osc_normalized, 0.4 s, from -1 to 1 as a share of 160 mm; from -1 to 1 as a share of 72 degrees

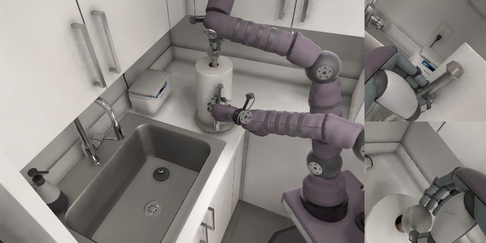R 287 -668 392, -1 -3 -100, -30 -95 4, 46, tips 14 11 139, 21 72 140, 3 73 140, -12 66 136, -27 69 121. L 300 -588 203, -22 -95 -23, -97 23 0, 0, tips 10 -38 137, 19 -40 139, 3 -44 140, -12 -53 136, -27 -54 120. Camera 663 267 975, -16 -70 -70, -95 31 -9

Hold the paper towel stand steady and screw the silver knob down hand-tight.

[0.003, 0.001, -0.001, 0.000, 0.000, 0.000, -0.09, 0.004, -0.052, 0.000, 0.000, 0.046, 0.000, -0.001, 0.043, 0.000, 0.000, 0.073, 0.000, 0.000, 0.083, 0.000, 0.001, 0.001, 0.000, 0.000, 0.000, 0.000, 1.00, 0.002, -0.007, -0.001, -0.005, 0.007, 0.000, 0.001, 0.008, 0.000, 0.000, 0.000, 0.000, 0.000, 0.000, 0.000]
